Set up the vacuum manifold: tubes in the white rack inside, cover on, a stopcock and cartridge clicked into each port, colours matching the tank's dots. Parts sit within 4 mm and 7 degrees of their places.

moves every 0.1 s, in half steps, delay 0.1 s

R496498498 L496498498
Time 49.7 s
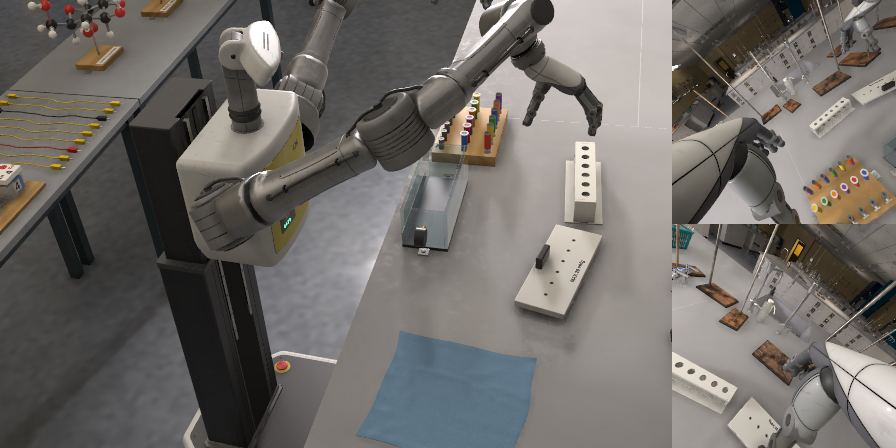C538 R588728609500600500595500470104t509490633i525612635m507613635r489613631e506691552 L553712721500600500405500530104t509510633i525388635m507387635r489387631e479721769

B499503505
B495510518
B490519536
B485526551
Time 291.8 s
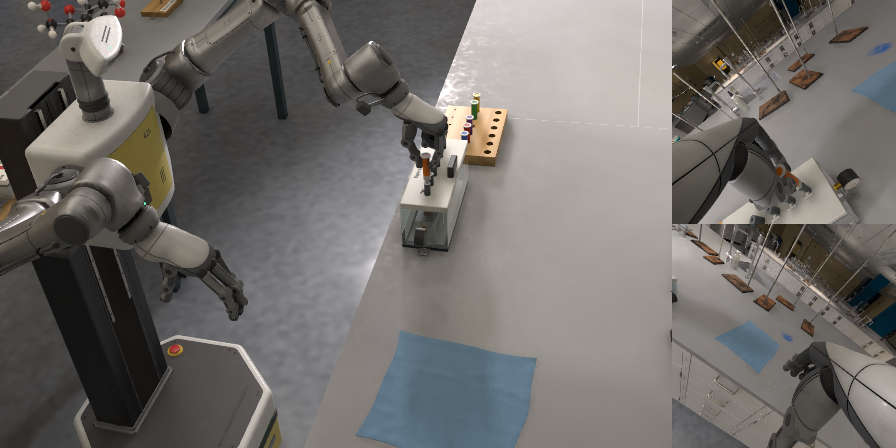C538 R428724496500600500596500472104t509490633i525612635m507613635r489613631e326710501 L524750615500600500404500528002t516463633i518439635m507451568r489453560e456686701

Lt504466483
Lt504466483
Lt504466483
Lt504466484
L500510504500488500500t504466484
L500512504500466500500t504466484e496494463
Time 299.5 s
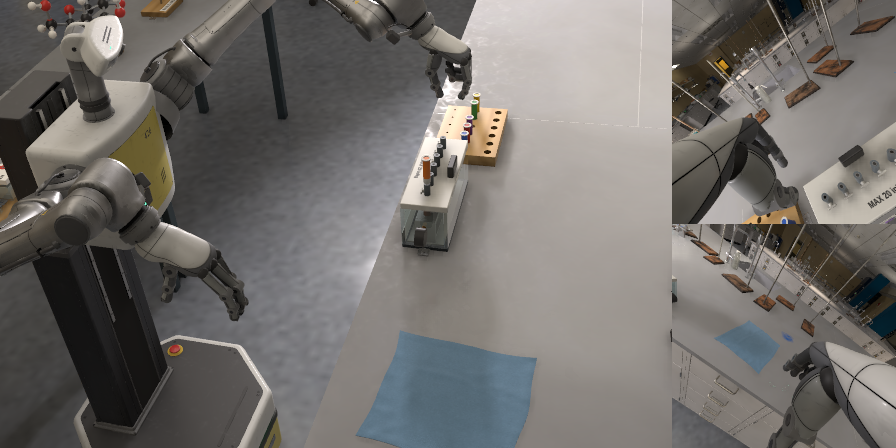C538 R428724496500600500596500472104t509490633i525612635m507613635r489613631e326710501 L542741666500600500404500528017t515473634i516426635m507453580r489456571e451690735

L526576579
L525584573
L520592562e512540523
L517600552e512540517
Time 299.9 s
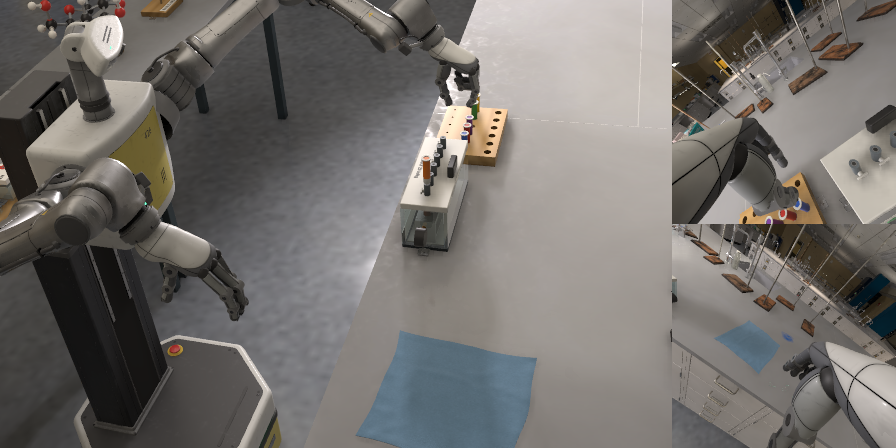C538 R428724496500600500596500472104t509490633i525612635m507613635r489613631e326710501 L548758682500600500404500528017t515473634i516426635m507453580r489456571e452699743

L510598537e517542510
L506596523e518542504
L501578510
L498556504
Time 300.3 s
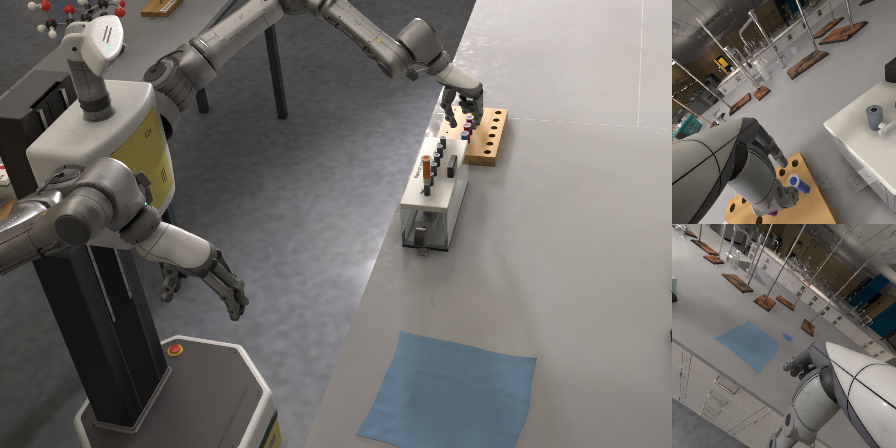C538 R429724496500600500596500472104t509490633i525612635m507613635r489613631e326710501 L551779689500600500404500528017t515473634i516426635m507453580r489456571e455707745

L498528500
L498512502
L498500502
hold
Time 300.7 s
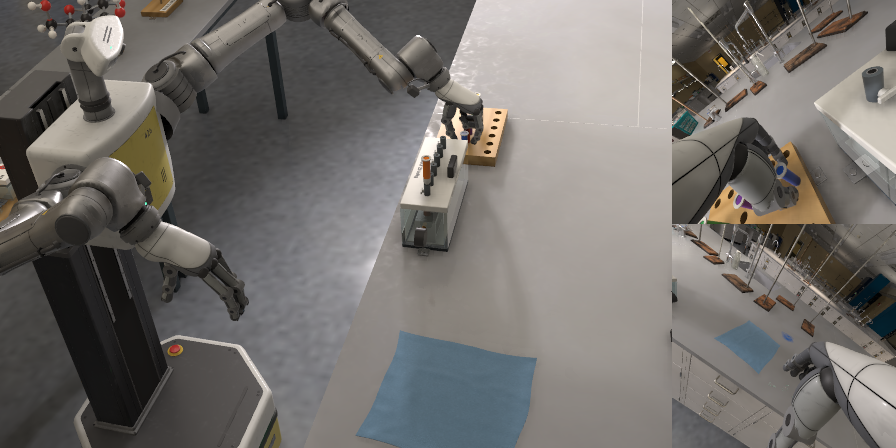C538 R429724496500600500596500472104t509490633i525612635m507613635r489613631e326710501 L551785689500600500404500528017t515473634i516426635m507453580r489456571e456709745

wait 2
L498500500t501496500i500503500
L498502502t501495500i500504500
Lt501495500i500505500
Lt501496500i500505500
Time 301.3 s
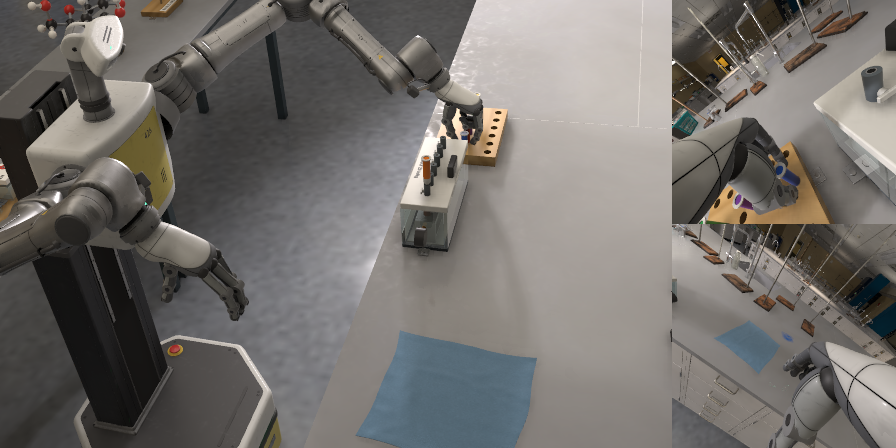C538 R429724496500600500596500472104t509490633i525612635m507613635r489613631e326710501 L551785689500600500404500528012t515469634i516429635m507453580r489456571e456709745

Lt501496500i500505500
Lt500496500i500505500
Lt501496500i501505500
Lt501496500i501505500
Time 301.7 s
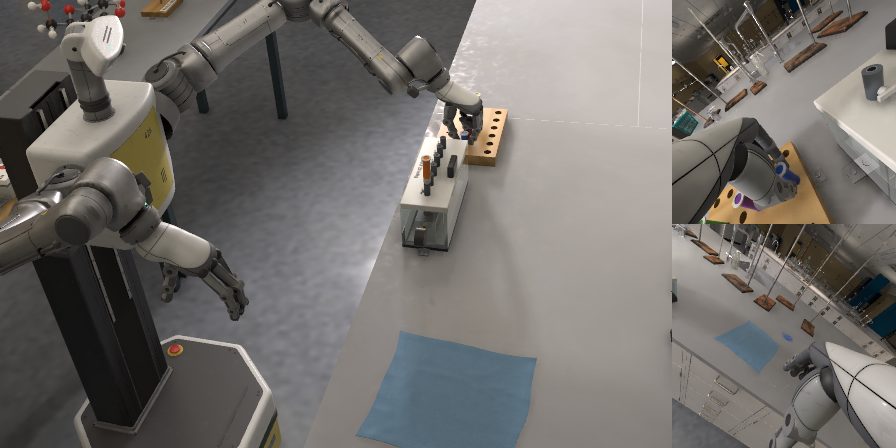C538 R429724496500600500596500472104t509490633i525612635m507613635r489613631e326710501 L551785689500600500404500528005t516465634i517434636m507453580r489456571e456709745

Lt500499500i500502500
Lt501494498i501507498m500500499r500500499
Lt501488496i502512495m500500497r500500497
Lt502484494i503515494
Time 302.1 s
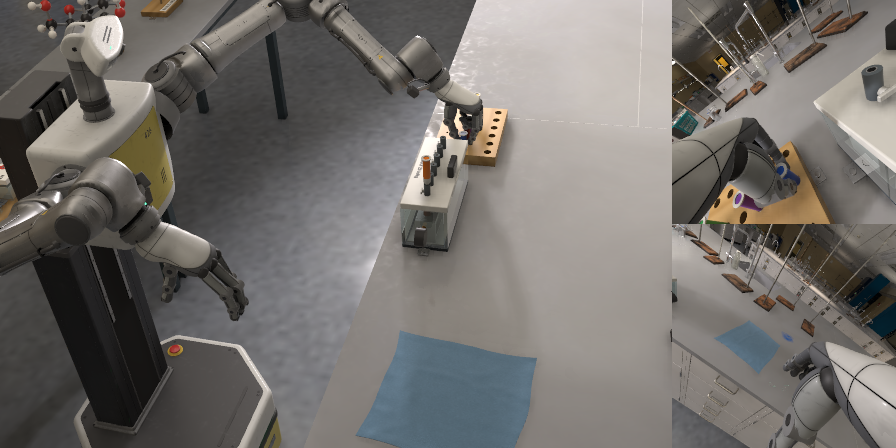C538 R428724496500600500596500472104t509490633i525612635m507613635r489613631e326710501 L551785689501600500404500528004t516464635i517436636m507453580r489456571e456709745

Lt501485495m500500496r500500497
L496500500t501484495i502515495m500500497r500500497
Lt501485496m500500497r500500497
Lt502485495m500500497r500499497
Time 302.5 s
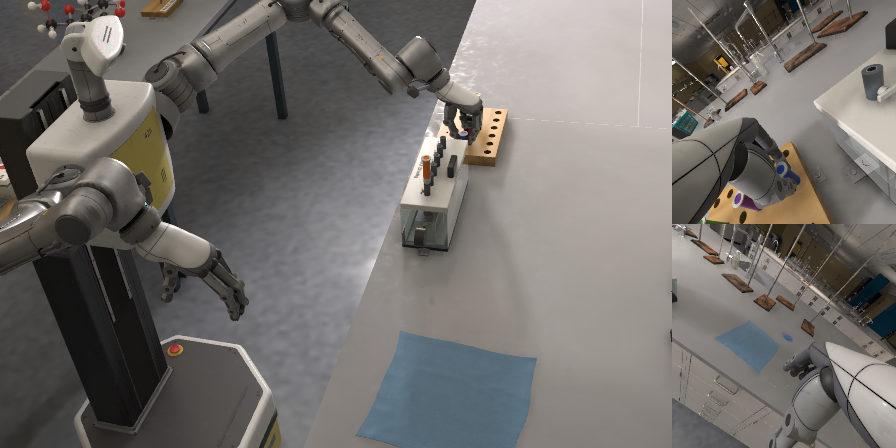C538 R429724496500600500596500472104t509490633i525612635m507613635r489613631e326710501 L551786689501600500404501528002t516462634i518437635m507453575r489456566e456709745

Lt501485495m500500497r500499497
Lt501485495m500500497r500499497
Lt501493498i501508498m500500499r500500499
Lt500501500i500501500m500500502r500501502
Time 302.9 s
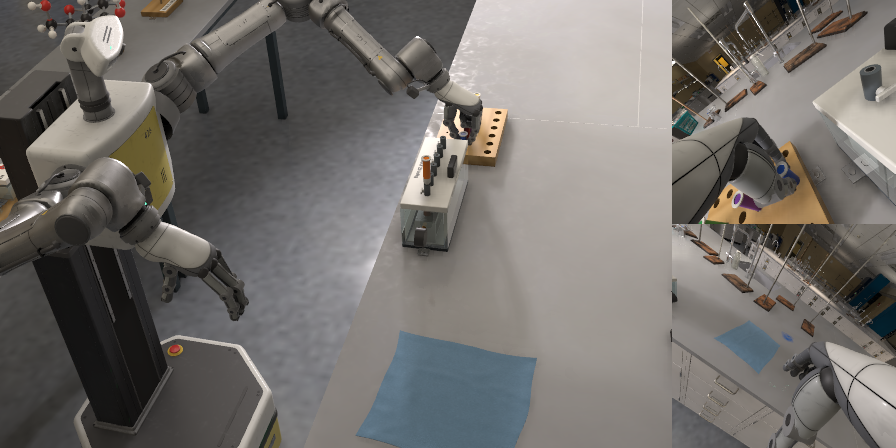C538 R428724496500600500596500472104t509490633i525612635m507613635r489613631e326710501 L551785688501600500404501528002t516462634i517436636m507453572r489455563e456709745

Li500499500
Lt500501500
Li500499500
L498498502t500501500
Lt499505500i499495500
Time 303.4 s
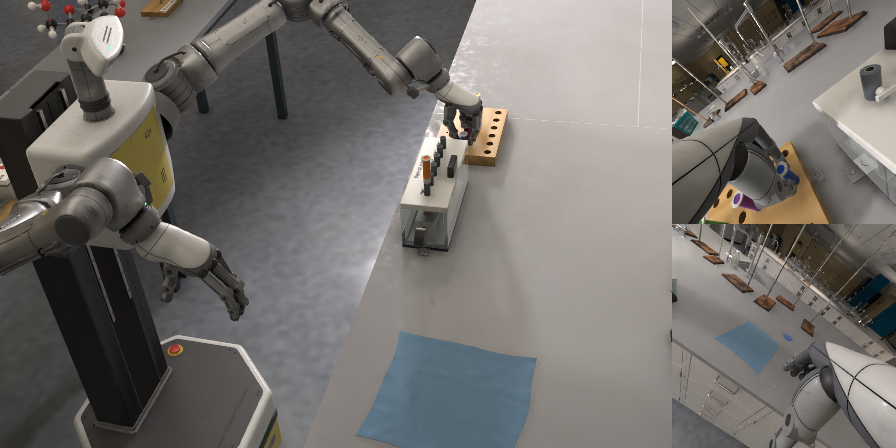C538 R429724496500600500596500472104t509490633i525612635m507613635r489613631e326710501 L551786688500600500404500528005t516464634i517434636m507453574r489456565e456709745

Lt499507500i499493499m500500502r500500503
Lt499505500i499495499r500500504
Li500498500m500500502r500500505
Lm500500502
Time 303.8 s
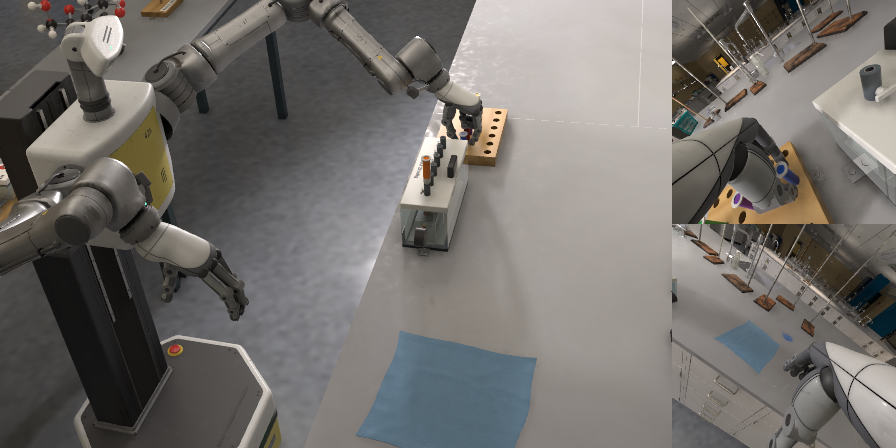C538 R429724496500600500596500472104t509490633i525612635m507613635r489613631e326710501 L551786688500600500404500528013t515470634i516429635m507453576r489456568e456709745

Lm500500502
Lm500500502r500500501
Lm500500502
Lm500500502
L498498500m500500502
hold
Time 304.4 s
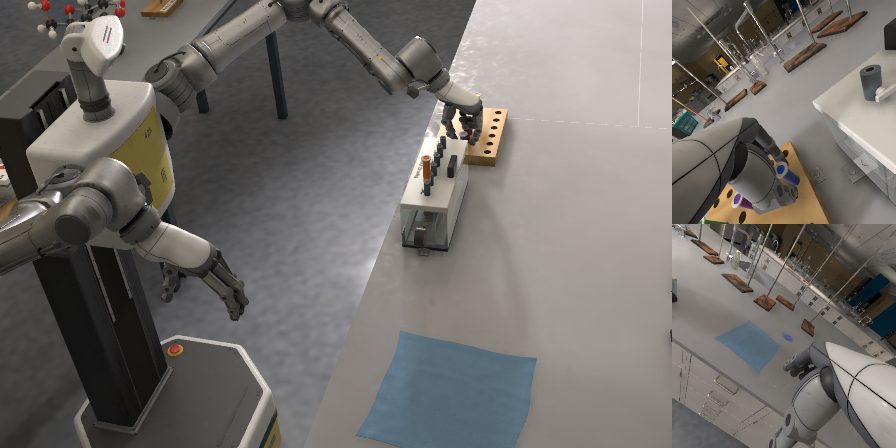C538 R429724496500600500596500472104t509490633i525612635m507613635r489613631e326710501 L551785688500600500404500528014t515470634i517429636m507453579r489456571e456709745

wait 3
Lt501496500i500504500
Lt501495500i500506500
Li500506500
Lt501496500i501506500
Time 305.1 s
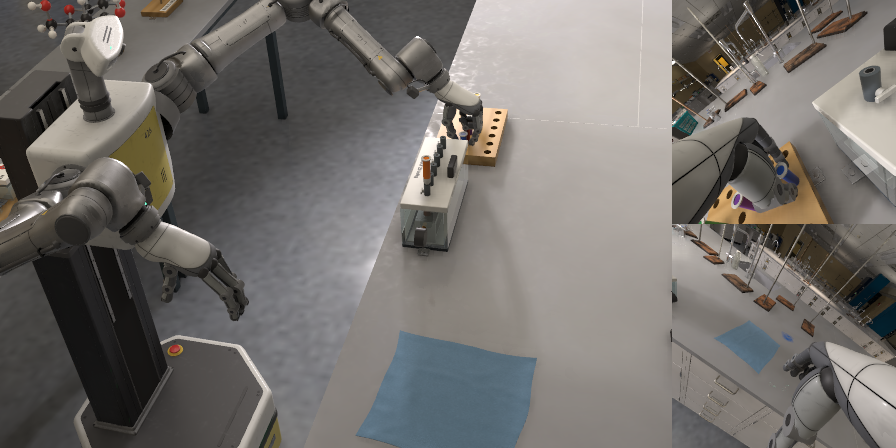C538 R429724496500600500596500472104t509490633i525612635m507613635r489613631e326710501 L551785688500600500404500528008t516467634i517433636m507453580r489456571e456709745

Lt501496500i501506500
Li501506500
Lt500497499i500505498
Lt501491497i502510496m500500498r500500498
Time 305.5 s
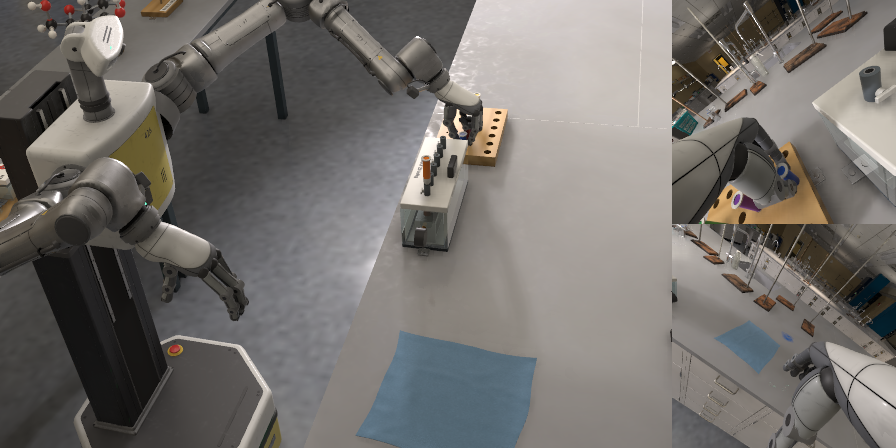C538 R428724496500600500596500472104t509490633i525612635m507613635r489613631e326710501 L551785688501600500404501528004t516465635i517436637m507453580r489456571e456709745

Lt501485495i502515494m500500496r500500497
Lt502484494r500500497
Lt501484495i502515494m500500497r500500497
Lt501485495i503516494m500500497r500500497
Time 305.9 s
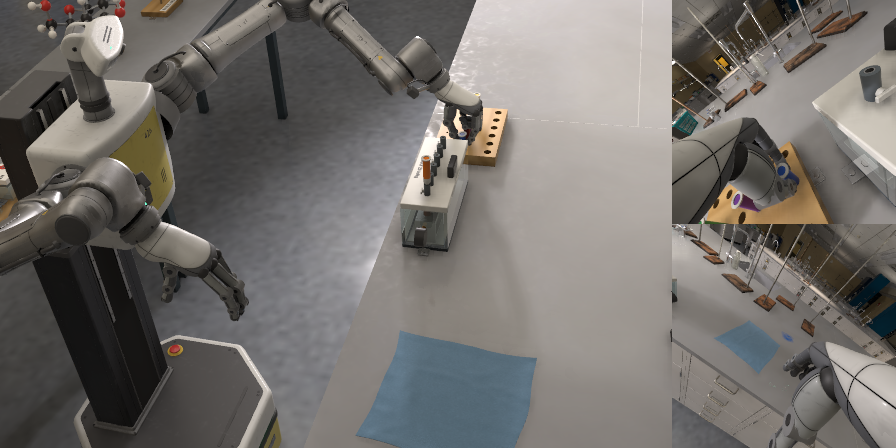C538 R429724496500600500596500472104t509490633i525612635m507613635r489613631e326710501 L551785688501600500404500528002t516463634i517437636m507453576r489456568e456709745

Lt501485495m500500497r500500497
Lt501485495m500500497r500499497
Lt501485495m500500497r500499497
Lt501485495m500500497r500499497
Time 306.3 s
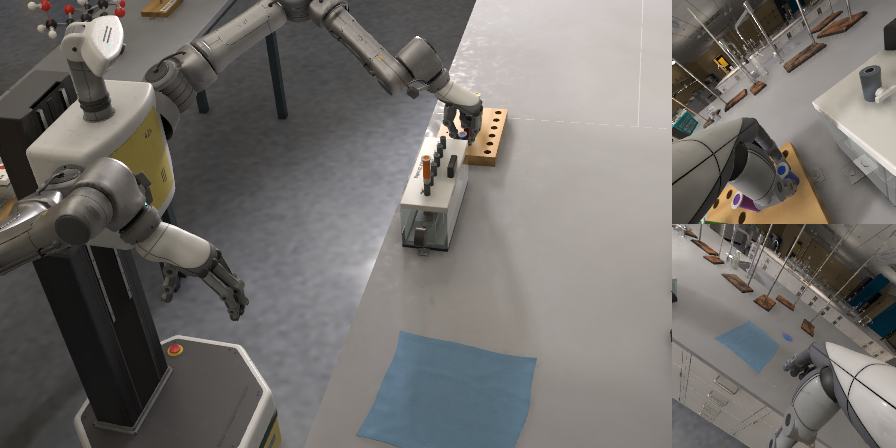C538 R429724496500600500596500472104t509490633i525612635m507613635r489613631e326710501 L551785688501600500404500528002t516463634i518438635m507453573r489456565e456709745

Lt501485495m500500497r500499497
Lt501485495m500500497
Lt501485495m500499497r500499498
Lt501492498i501508498m500500499r500499500
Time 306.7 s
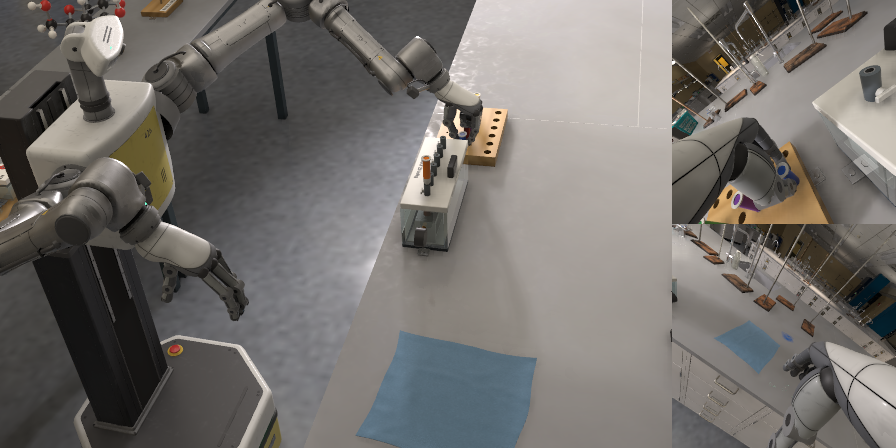C538 R429724496500600500596500472104t509490633i525612635m507613635r489613631e326710501 L551785688501600500404501528002t516463634i518438635m507452569r489454561e456709745

Lt500501500i500501500m500500502r500501501
Li500499500
Lt500501500r500501501
hold
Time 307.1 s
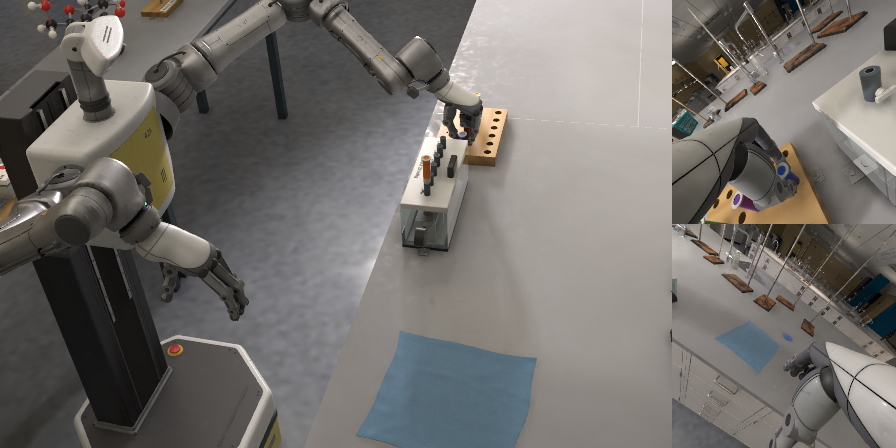C538 R428724496500600500596500472104t509490633i525612635m507613635r489613631e326710501 L551785688501600500404500528005t516465634i517436636m507452570r489455562e456709745

Lt500501500i500499500
Lt499505500i499495500
Lt499507500i499492499m500500502r500501504
Lt499505500i499494499m499499504r500501506
Lt500501500i499497500m499499505r500501506
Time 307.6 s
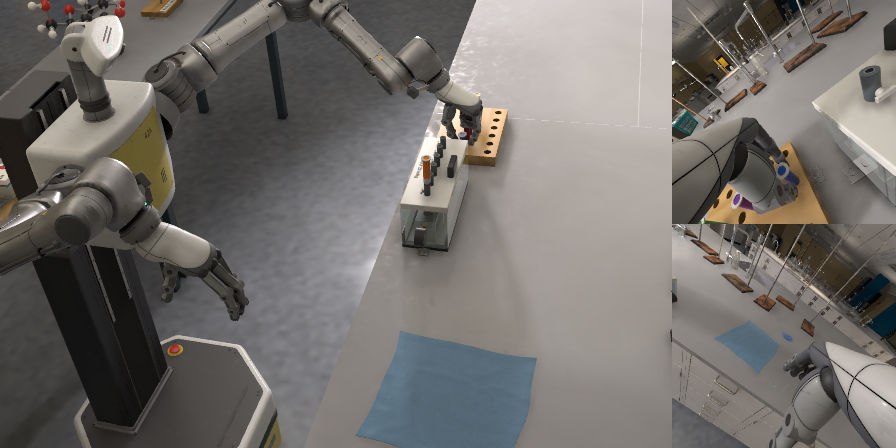C538 R429724496500600500596500472104t509490633i525612635m507613635r489613631e326710501 L551785688500600500404500528015t515471634i517429635m507452573r489456565e456709745

Lr500501505
Lr500500504
L498500500t500499500m500500502
L496500498m500500502
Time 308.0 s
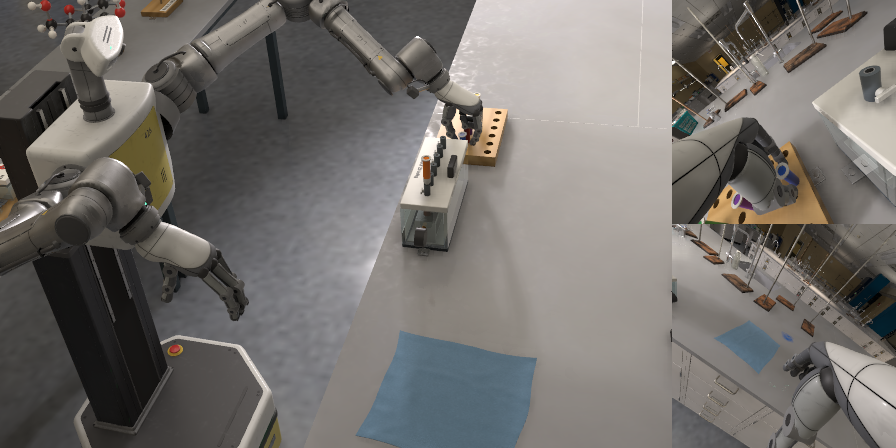C538 R429724496500600500596500472104t509490633i525612635m507613635r489613631e326710501 L551786688500600500404500528015t515470634i516428636m507452576r489456571e456709745

Lm500500502
Lm500500502
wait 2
Lt500497500i500504500m500501502
Lt501496500i501506500
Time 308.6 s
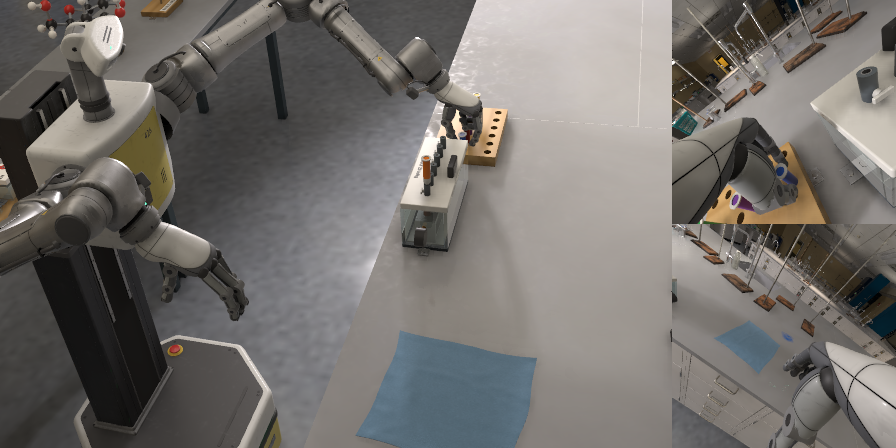C538 R429724496500600500596500472104t509490633i525612635m507613635r489613631e326710501 L550786688500600500404500528014t515470634i516428636m507452579r489456571e456709745

Li501506500
Lt501496500i501506500
L498498502i500506500
Lt500497501i500506500
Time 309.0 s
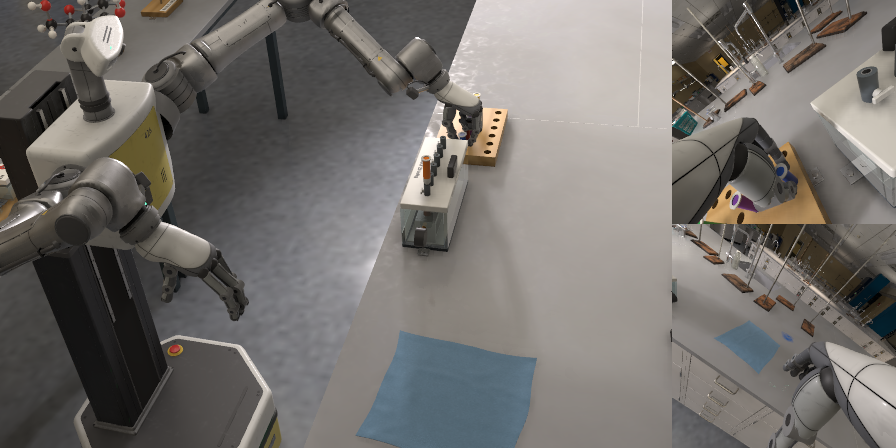C538 R429724496500600500596500472104t509490633i525612635m507613635r489613631e326710501 L550786688500600500404500528005t516465634i517435636m507453580r489456571e456709745

Lt500498500i500504499
Lt501492497i502509496m500500498r500500498
Lt501486495i502514494m500500496r500500497
Lt501484494i502515494r500500497
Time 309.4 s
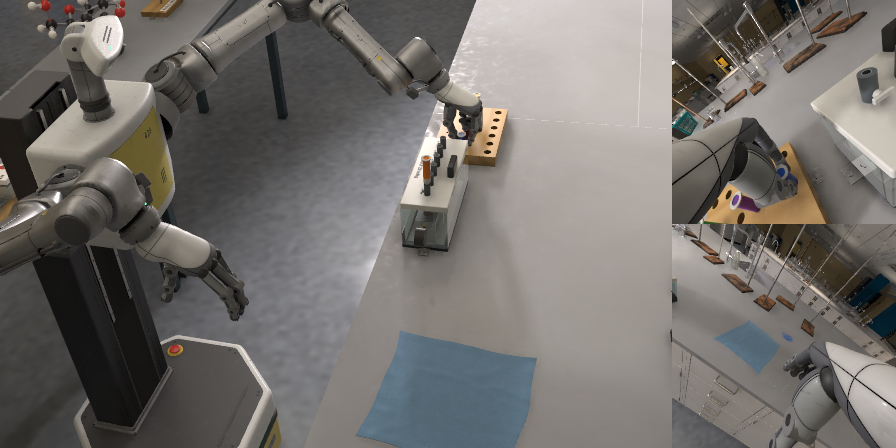C538 R428724496500600500596500472104t509490633i525612635m507613635r489613631e326710501 L550786688500600500404500528004t516465634i517438635m507453579r489456570e456709745

Lt501484495i502515495m500500497r500500497
Lt501485495m500500497r500500497
Lt501485495m500500497r500500497
Lt501485495m500500497r500499497
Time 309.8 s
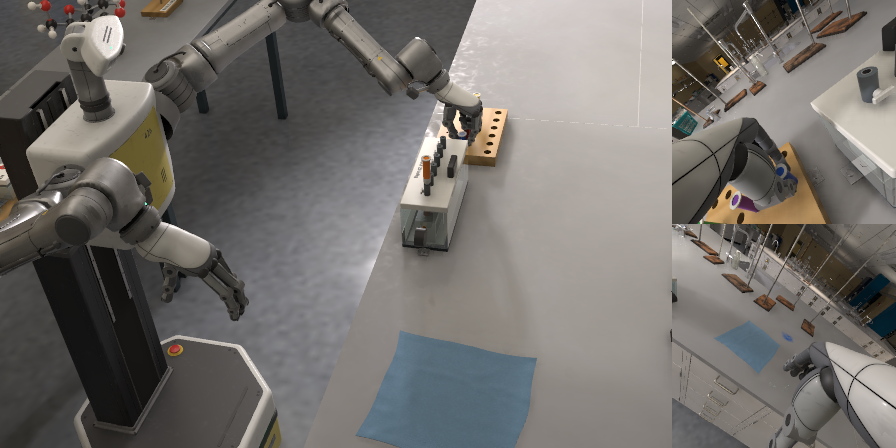C538 R429724496500600500596500472104t509490633i525612635m507613635r489613631e326710501 L550786688501600500404500528003t516464634i517438636m507453575r489456566e456709745

Lt501485495i503515494m500500497r500499497
Lt501485495m500500497r500499497
Lt501486495m500500497r500499497
Lt501485495m500500497
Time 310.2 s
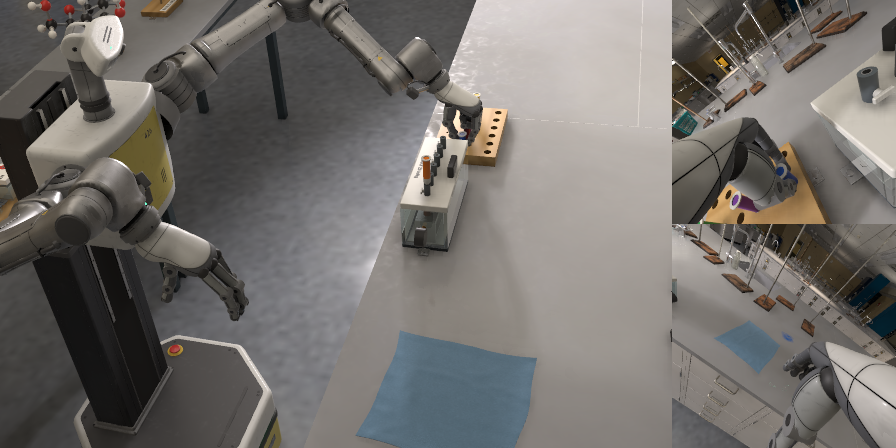C538 R429724496500600500596500472104t509490633i525612635m507613635r489613631e326710501 L550786688501600500404501528003t516464634i518438635m507452571r489455563e456709745

Lt501485495m500500497r500499498
L498488502t502476491i504524489m500499499r500499500
L498472502t504465484i506535481
L496446500t504464482i507535480m500499500
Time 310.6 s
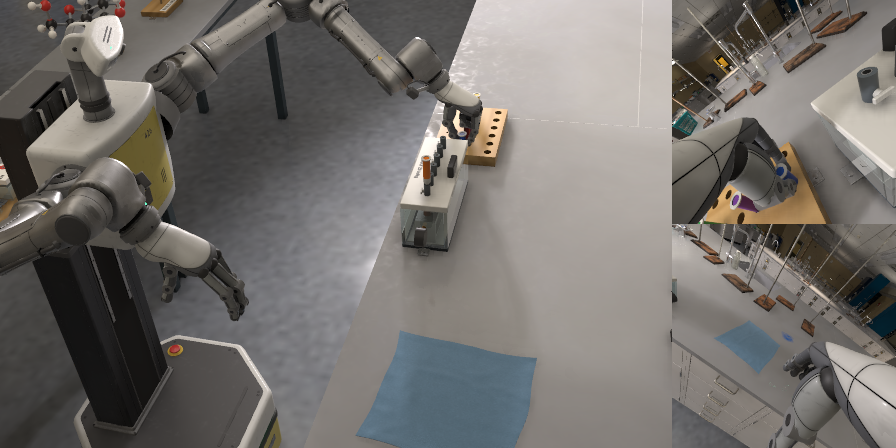C538 R429724496500600500596500472104t509490633i525612635m507613635r489613631e326710501 L551784688500600500404500528002t516464634i517438635m507452569r489454561e455708745

L494420495t504464482i507535480m500500499r500500499e491466489
L490406483t504464483i507536480e492458483
L485400466t504465483e492458477
L479404452t504465483
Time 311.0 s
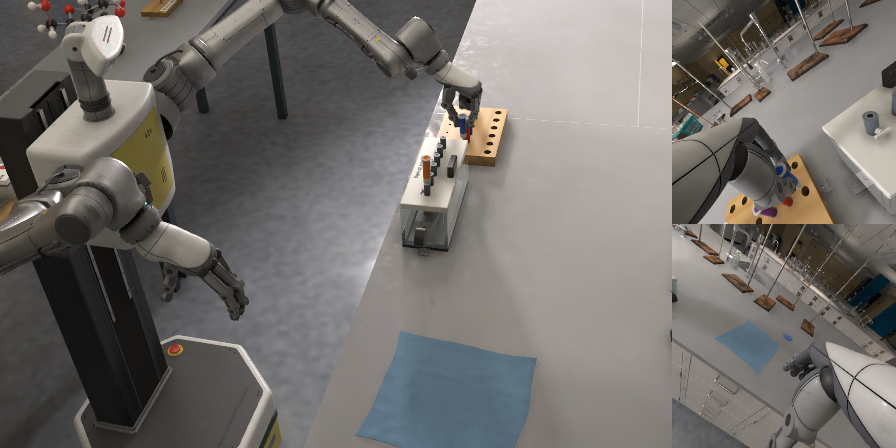C538 R428724496500600500596500472104t509490633i525612635m507613635r489613631e326710501 L549768685501600500404501528001t516463633i518438635m507452568r489454560e452700744

L474410439500500502500t504465483
L471420431t504465483
L468432422t504465483e501464452
L465442416t504465483e502464446
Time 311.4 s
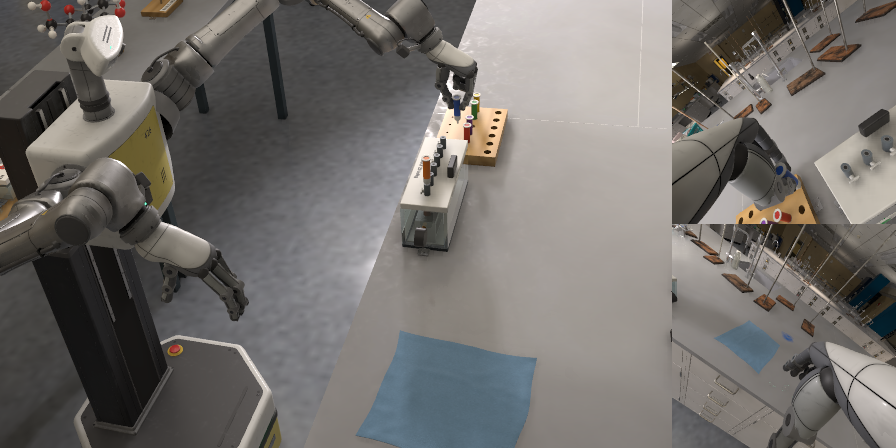C538 R429724496500600500596500472104t509490633i525612635m507613635r489613631e326710501 L544750671500600500404500528001t516462633i518438635m507452568r489454560e451692736

L461448409t504465483e504468442
L462458405t504465483e506474438
L460468403t504465483e507476434
L460480403t504465483e507480432
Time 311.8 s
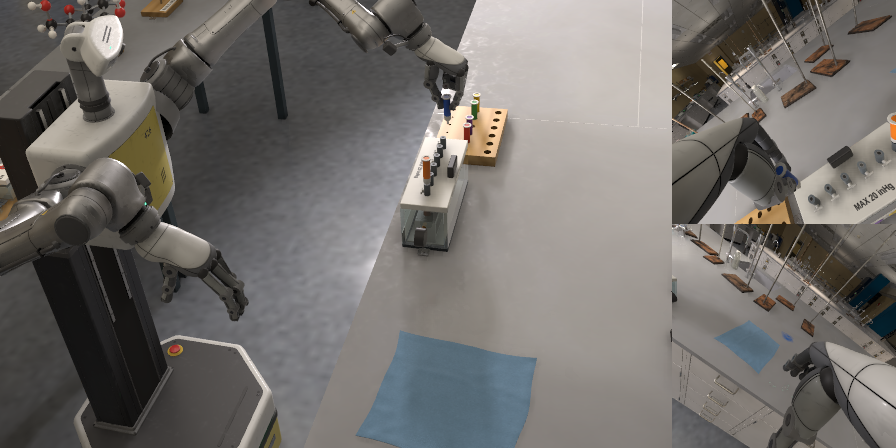C538 R428724495500600500596500472104t509490633i525612635m507613635r489613631e326710501 L536740651500600500404500528001t516462633i518438635m507452568r489454560e452685724

L460490401t504465483e507486430
L461506407t504465483e509494433
L464524418t504465483e510500439
L474538443t504465483
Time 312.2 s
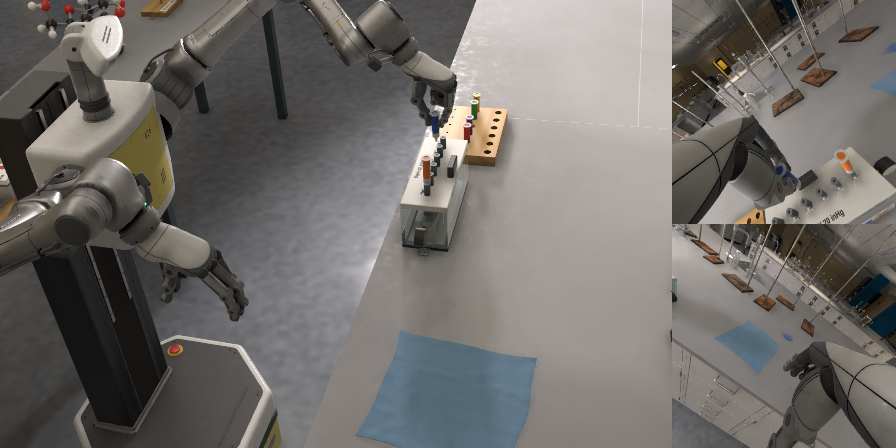C538 R428725495500600500596500472104t509490633i525612635m507613635r489613631e326710501 L528739630500600500404500528001t516462633i518438635m507452568r489454560e453683711

L485542472t504465483
L495532493t504465483
L498514502t504465483
Lt504465483
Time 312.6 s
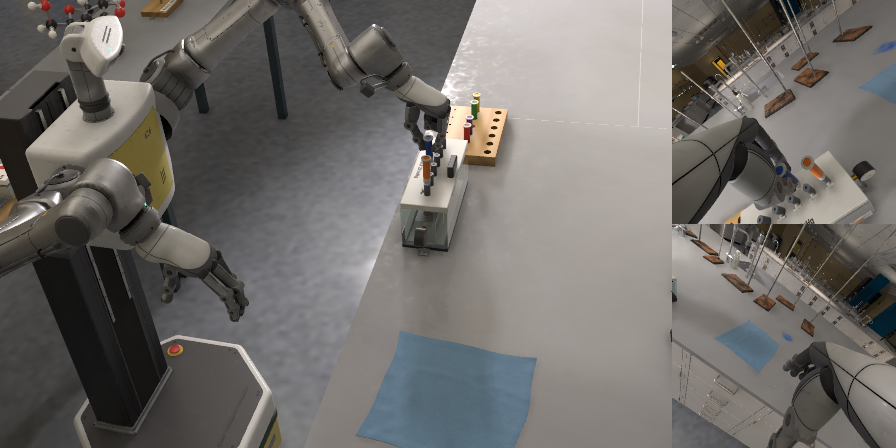C538 R429724496500600500596500472104t509490633i525612635m507613635r489613631e326710501 L526747624500600500404500528001t516462633i518438635m507452568r489454560e454685709

Lt504465483
Lt504465483
Lt504465483
Lt504465483
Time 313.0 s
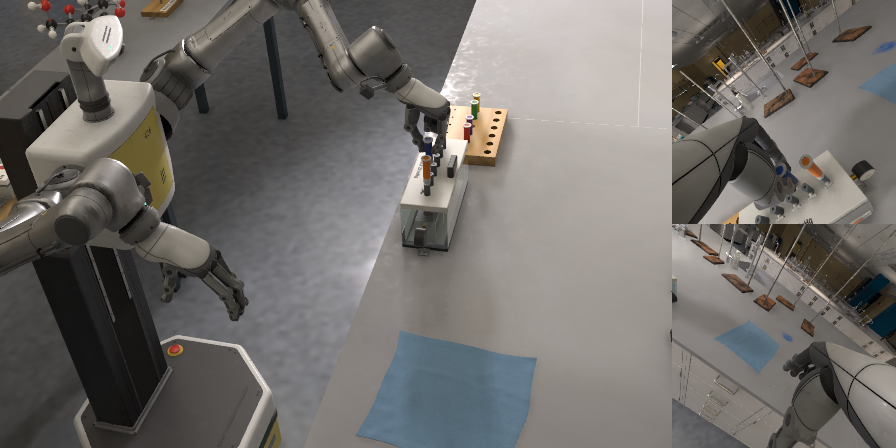C538 R428725495500600500596500472104t509490633i525612635m507613635r489613631e326710501 L526747624500600500404500528001t516462633i518438635m507452568r489454560e454685709

Lt504465483
Lt504465483
Lt504465483
Lt504465483
L500498504t504465483
Lt504465483
Lt504465483
L498498504t504465483
Lt504465483
Lt504465483
L496504498t504465483
